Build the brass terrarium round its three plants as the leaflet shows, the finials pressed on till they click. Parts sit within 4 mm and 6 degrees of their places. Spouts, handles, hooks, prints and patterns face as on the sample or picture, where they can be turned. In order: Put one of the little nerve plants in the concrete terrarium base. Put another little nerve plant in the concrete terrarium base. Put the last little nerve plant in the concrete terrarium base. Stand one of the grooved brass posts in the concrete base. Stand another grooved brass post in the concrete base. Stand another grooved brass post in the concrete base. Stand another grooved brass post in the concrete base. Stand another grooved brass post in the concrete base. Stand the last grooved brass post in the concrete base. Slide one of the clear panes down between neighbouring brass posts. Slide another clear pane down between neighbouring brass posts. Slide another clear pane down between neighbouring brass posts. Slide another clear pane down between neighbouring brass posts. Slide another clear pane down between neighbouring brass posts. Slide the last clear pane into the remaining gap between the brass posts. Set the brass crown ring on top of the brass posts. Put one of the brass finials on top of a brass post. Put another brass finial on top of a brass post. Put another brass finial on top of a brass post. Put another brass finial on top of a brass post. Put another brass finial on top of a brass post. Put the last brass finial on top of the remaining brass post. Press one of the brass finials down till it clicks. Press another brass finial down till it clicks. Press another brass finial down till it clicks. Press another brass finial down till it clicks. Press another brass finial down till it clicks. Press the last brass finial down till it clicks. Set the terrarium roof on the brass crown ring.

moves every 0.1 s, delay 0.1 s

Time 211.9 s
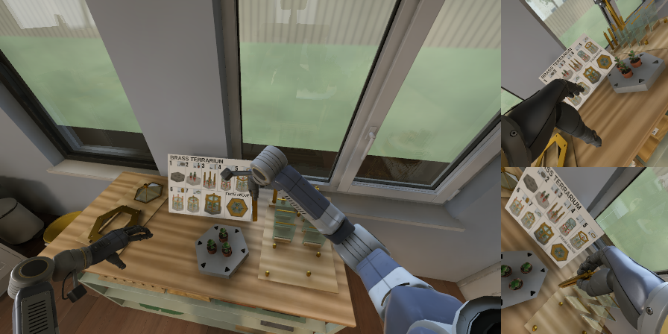C541 R499626351502600491484509598005t515536625i524556626m506555625r490542556l478542551e563611296 L401658318519594528446534423096t515512623i521394624m504394625r487393622l472396602e419634226

R447507491499494500500e466490510
R448508492499495500500e465489509
R448509494499495500500
R449512495499495500500
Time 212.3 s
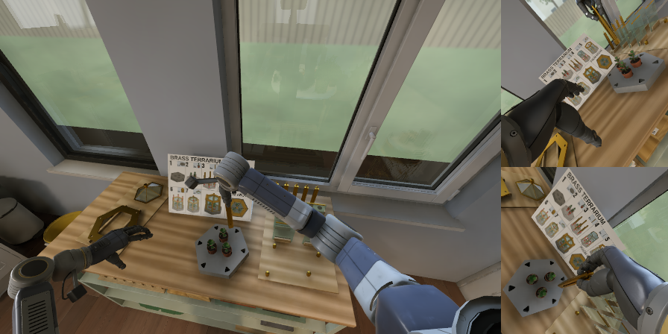C541 R473630347504599488476513596005t515536625i524556626m506555625r490542556l478542551e544605302 L401658318519594528446534423096t515512623i521394624m504394625r487393622l472396602e419634226

R450516496499495500500
R453521497499495501500
R460526499499496501500
R469531500500497500500
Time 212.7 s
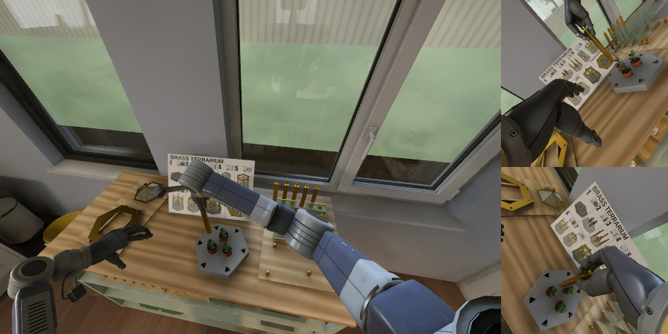C541 R451639346505599486468515594005t515536625i524556626m506555625r490542556l478542551e528601300 L401658318519594528446534423096t515512623i521394624m504394625r487393622l472396602e419634226

R480532500500498500500
R490530500500499501500
R498523500
R501516499e500502498
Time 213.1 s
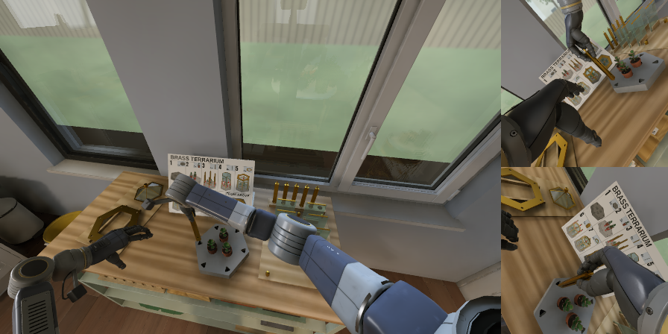C541 R443652346506599485466516593005t515536625i524556626m506555625r490542556l478542551e522603297 L401658318519594528446534423096t515512623i521394624m504394625r487393622l472396602e419634226

R502509499
R502504500
hold
hold
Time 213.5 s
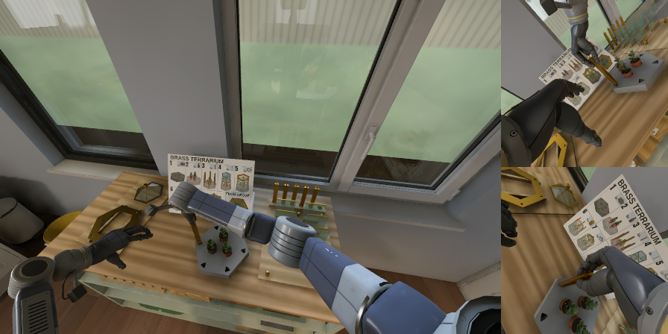C541 R443656346505599485466515593005t515536625i524556626m506555625r490542556l478542551e522603297 L401658318519594528446534423096t515512623i521394624m504394625r487393622l472396602e419634226

hold
hold
hold
R503499499
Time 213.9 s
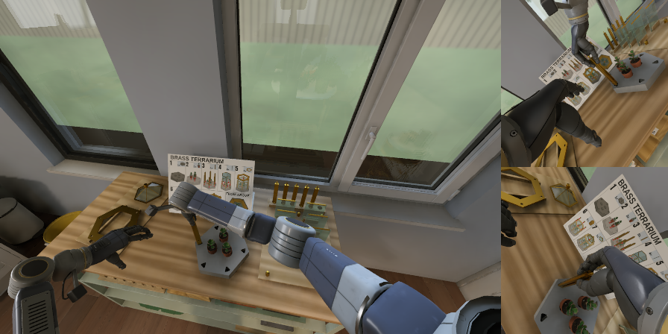C541 R443656346505599486466515593005t515536625i524556626m506555625r490542556l478542551e523603297 L401658318519594528446534423096t515512623i521394624m504394625r487393622l472396602e419634226

hold
hold
hold
hold
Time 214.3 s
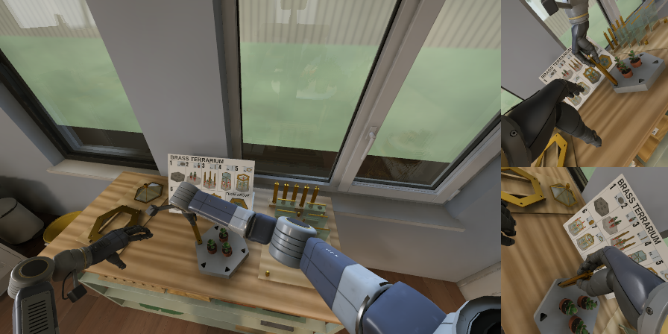C541 R443656346505599486466515593005t515536625i524556626m506555625r490542556l478542551e523603297 L401658318519594528446534423096t515512623i521394624m504394625r487393622l472396602e419634226

hold
hold
hold
R501501499499500500500
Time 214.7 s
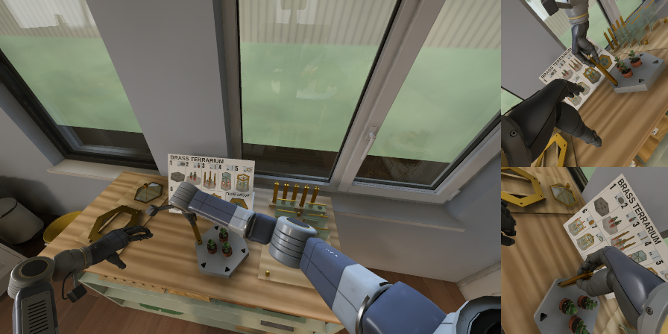C541 R443656346505599486466515593005t515536625i524556626m506555625r490542556l478542551e523603297 L401658318519594528446534423096t515512623i521394624m504394625r487393622l472396602e419634226

R501503500498500500500
R500503500
R500501501
R500500502501500500500
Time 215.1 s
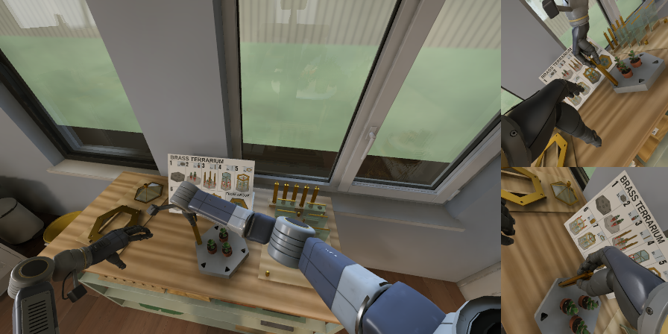C541 R443658346505599484466517592005t515536625i524556626m506555625r490542556l478542551e522603297 L401658318519594528446534423096t515512623i521394624m504394625r487393622l472396602e419634226

R501499500502500500500
R502499497503500501500
R503499494503500502500
R504500493504500502500
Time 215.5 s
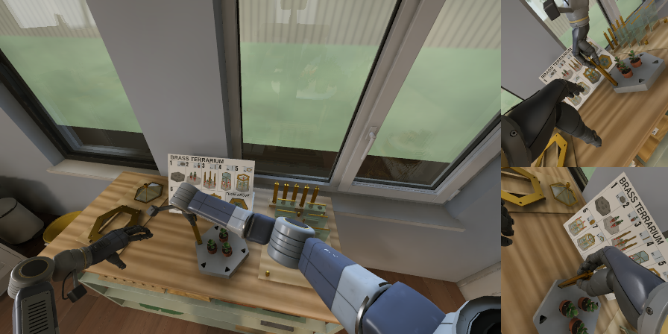C541 R443658346505599487466514593005t515536625i524556626m506555625r490542556l478542551e524604297 L401658318519594528446534423096t515512623i521394624m504394625r487393622l472396602e419634226

R504500493504500501500
R503500493504500501500
R503501494504500501500
R503501494504500502500
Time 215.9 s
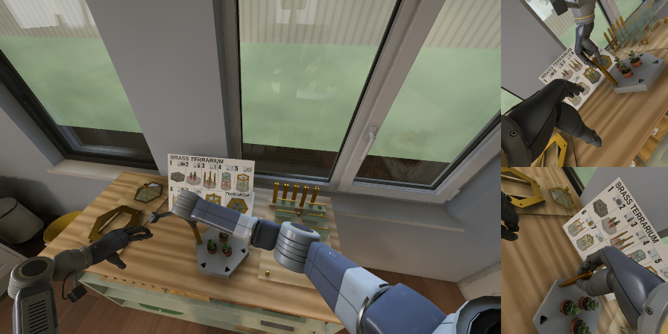C541 R444659344503600493466508594005t515536625i524556626m506555625r490542556l478542551e527608295 L401658318519594528446534423096t515512623i521394624m504394625r487393622l472396602e419634226

R503501494503500502500
R503501494503500501500
R503502495503500501500
R502503497
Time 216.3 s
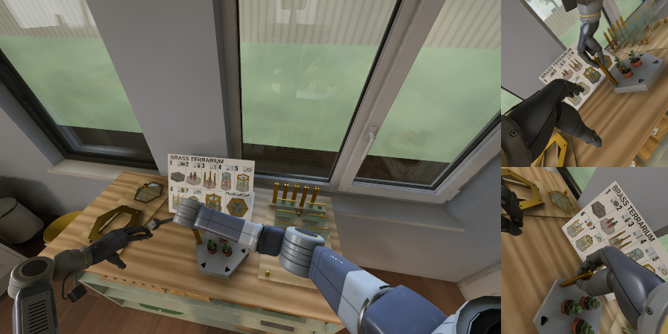C541 R445660342501600498465502594005t515536625i524556626m506555625r490542556l478542551e530611294 L401658319519594528446534423096t515512623i521394624m504394625r487393622l472396602e419634226

R501504498
R501504498
R501504499
R501504499
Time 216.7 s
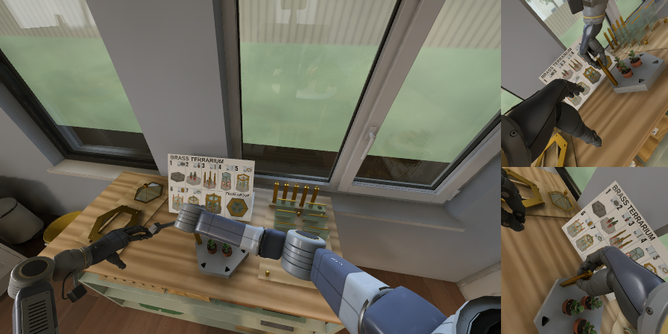C541 R445662342500600499466501594005t515536625i524556626m506555625r490542556l478542551e530612293 L401658319519594528446534423096t515512623i521394624m504394625r487393622l472396602e419634226

hold
R502500499
hold
hold
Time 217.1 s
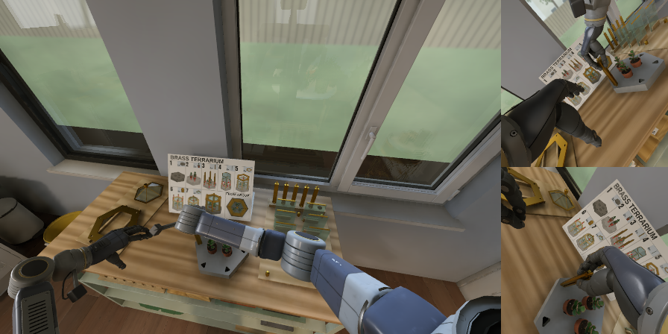C541 R445663342500600499466501594005t515536625i524556626m506555625r490542556l478542551e530612293 L401658319519594528446534423096t515512623i521394624m504394625r487393622l472396602e419634226

hold
Rt500505498i499497499m500498499
R501498499t500499500i500499500m500499500
R501497499t500499500i500502500m500502500
R501495499t500498500i500503500m500503500
R501491499t500497500i500504500m500504500
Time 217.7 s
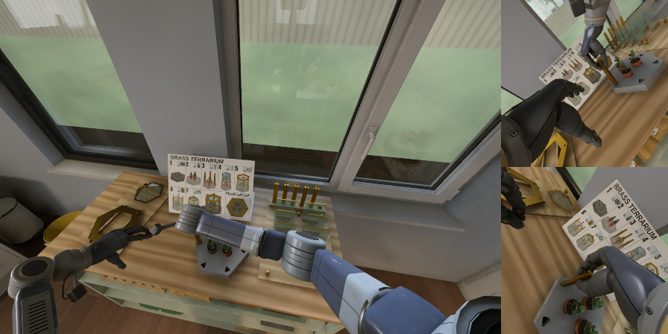C541 R445662342500600499466501594008t515534625i525558626m506556626r490542556l478542551e530612293 L401658319519594528446534423096t515512623i521394624m504394625r487393622l472396602e419634226

R501486499t500493500i500508500m500509500r500499502l500499501
R501481499t500489500i499512500m500514500r500497503l500500503
R502477499r500499506l500499504e500492508
R502470499t500495500m500506500r500500504e501489509
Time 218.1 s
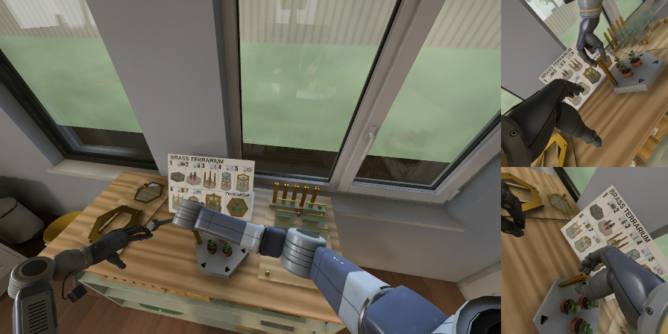C541 R445654342500600499466501594032t515523625i524570626m506570626r490540560l478541554e530610295 L401658319519594528446534423096t515512623i521394624m504394625r487393622l472396602e419634226

R506466501r500500503l501498505
R519470506500502500500r500500502l501498503
R534478511500504500500r500500502l501499503
R544486515500505500500r500500502
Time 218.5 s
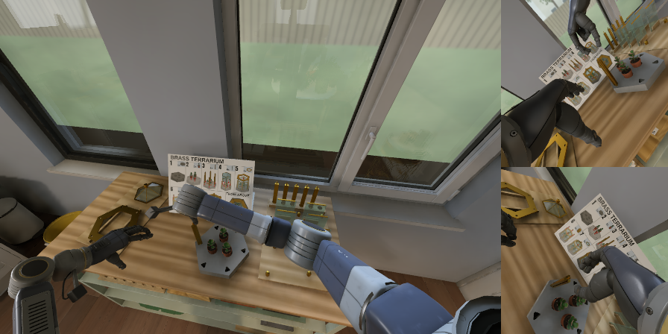C541 R453642345500600499469501595035t515522625i524572626m506571626r490540563l479539558e536608298 L401658319519594528446534423096t515512623i521394624m504394625r487393622l472396602e419634226

R549491517500505500500r500500502e532506501
R552494518500506500500r500500502l500500501e533506500
R553496518500506499500
R552497519500506500500
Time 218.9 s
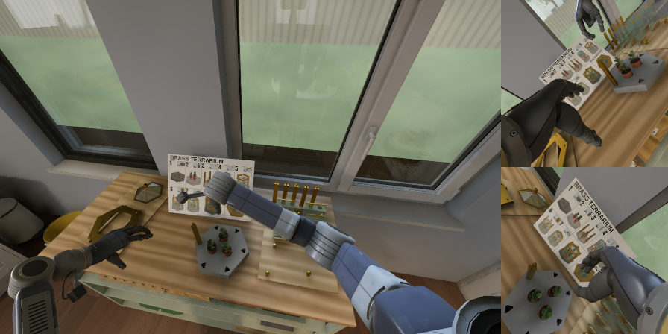C541 R474639353500600499477501597035t515522625i524572626m506571626r490540566l479539560e550611297 L401658318519594528446534423096t515512623i521394624m504394625r487393622l472396602e419634226

R552498519500506500500
R553499519500506500500e528504492
R554500518500506499500e527503492
R553500518500506499500e525503492
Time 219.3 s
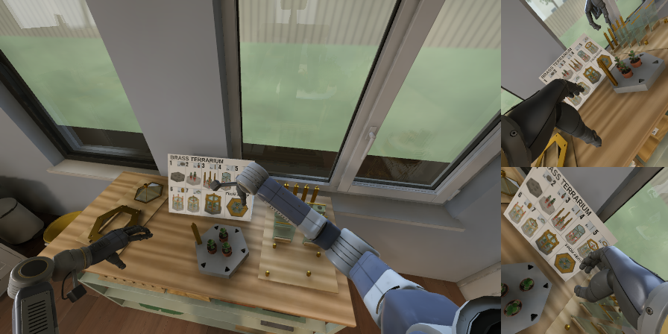C541 R497639361500600499486501599035t515522625i524572626m506571626r490540566l479539560e562614293 L401658318519594528446534423096t515512623i521394624m504394625r487393622l472396602e419634226

R553500519500506500500e523502492
R553500519500506500500e521501491
R553501519500506500500e519500492
R552502519501506500500e518499493
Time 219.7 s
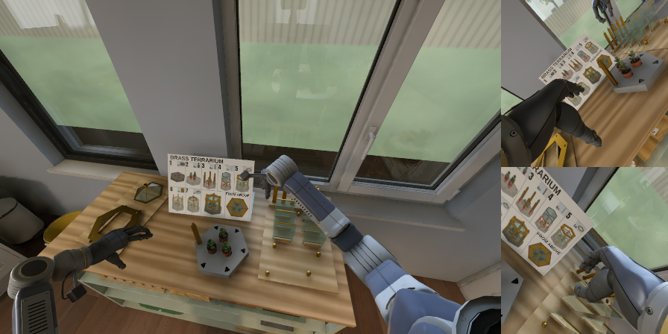C541 R517639369500600499494501600035t515522625i524572626m506571626r490540566l479539560e570615290 L401658318519594528446534423096t515512623i521394624m504394625r487393622l472396602e419634226

R552502518501506500500
R552502518500506499500
R553503519500506499500
R552504519501506500500
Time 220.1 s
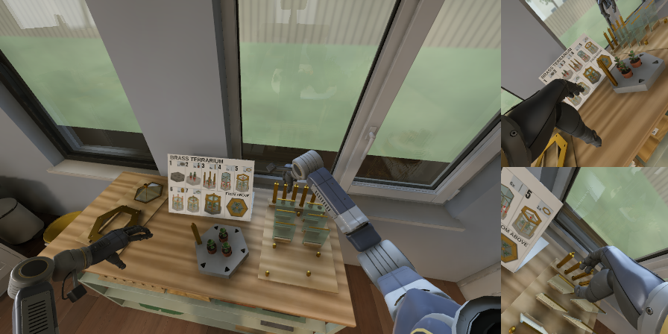C541 R542641378500600499504501600035t515522625i524572626m506571626r490540566l479539560e578614287 L401658319519594528446534423096t515512623i521394624m504394625r487393622l472396602e419634226

R552505518501506500500e513493500
R550507517500506500500e512491502
R547508516501505500500e509491503
R540510514501504500500
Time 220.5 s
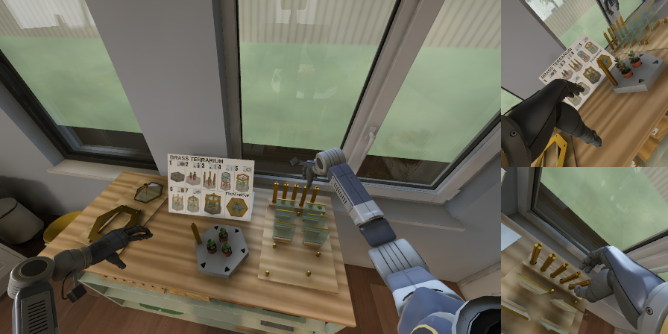C541 R564644386500600499512501599035t515522625i524572626m506571626r490540566l479539560e583611287 L401658318519594528446534423096t515512623i521394624m504394625r487393622l472396602e418634226

R532511511501504499500
R521511507
R513511504500502500500
R506508501
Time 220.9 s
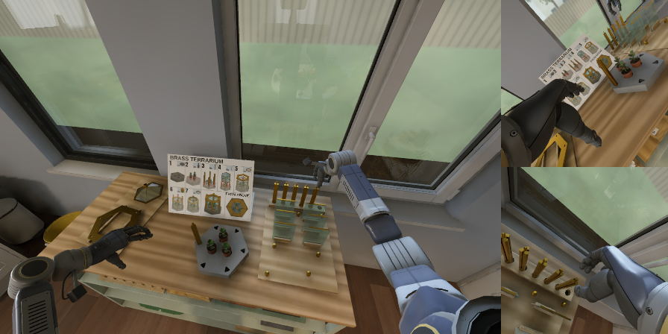C541 R575649390500600500516500599035t515522625i524572626m506571626r490540566l479539560e584609288 L401658318519594528446534423096t515512623i521394624m504394625r487393622l472396602e419634226

R502504499
hold
R500500499
hold
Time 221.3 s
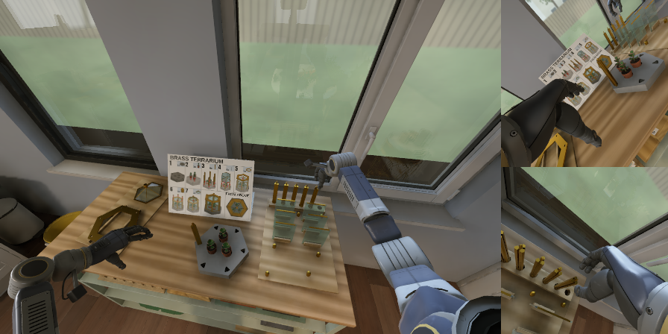C541 R575651391500600500517500599035t515522625i524572626m506571626r490540566l479539560e583610288 L401658318519594528446534423096t515512623i521394624m504394625r487393622l472396602e419634226

hold
hold
hold
R499499498
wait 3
R500506499t500507500i500493500m500494500
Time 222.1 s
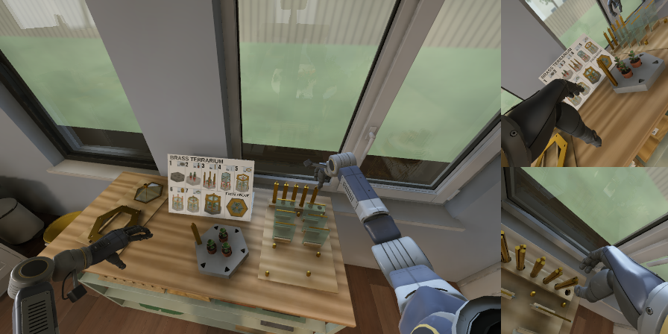C541 R575651390500600500517500599035t515522625i524572626m506571626r490540566l479539560e583610288 L401658318519594528446534423096t515512623i521394624m504394625r487393622l472396602e419634226

R500514499
R500523499t500507499i500493499m500494499
R500528499501500500500t500506499i500493499m500494499
R500525499i500494500m500495500
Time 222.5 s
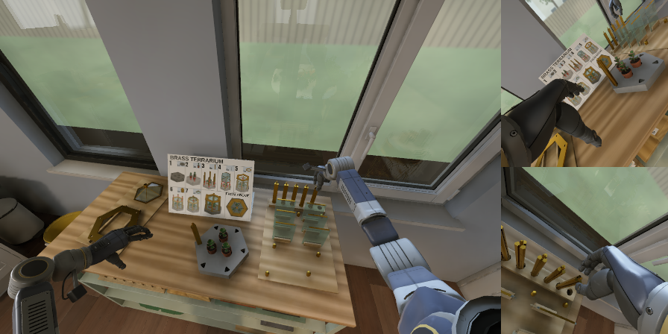C541 R575658391500600499517501599020t515529624i524564625m506565625r490540566l479539560e581612287 L401658318519594528446534423096t515512623i521394624m504394625r487393622l472396602e419634226

R500517498t500503500m500496500
R500508499t500503500i500495500m500496500
Rt500503500i500494500m500495500
R500499499t500504500i500494499
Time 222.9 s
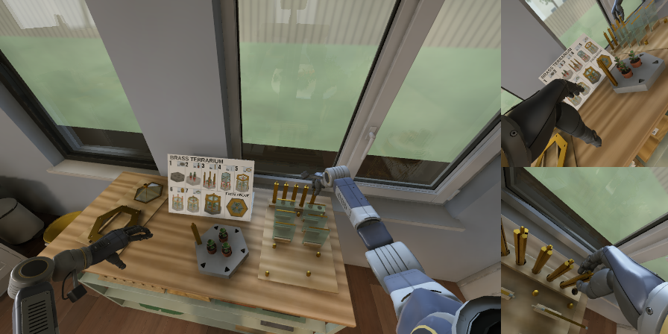C541 R575665390500600500517500599012t515533624i524559626m506560625r490540566l479539560e580613286 L401658318519594528446534423096t515512623i521394624m504394625r487393622l472396602e419634226

Rt500499500i500499499m500495500
Rm500494500
hold
Rt500507499i499498500m500498499
